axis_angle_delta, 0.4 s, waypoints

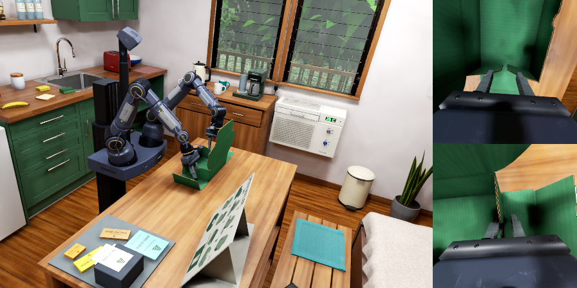R 524 -125 32, 44 -1 -90, -2 -100 0, 27. L 520 114 86, 3 -11 -99, -100 1 -3, 51. Base. Camera 1082 -1385 899, -31 84 -44, 92 39 10

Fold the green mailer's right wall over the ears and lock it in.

right position: -0.1 -0.3 0.0; rotation: -0.39 0.92 -0.05 0.1; gripper: 0.7
left position: -0.1 0.0 -0.8; rotation: 0.88 0.46 -0.12 0.3; gripper: 5.2
base: 0.0 0.0 0.0
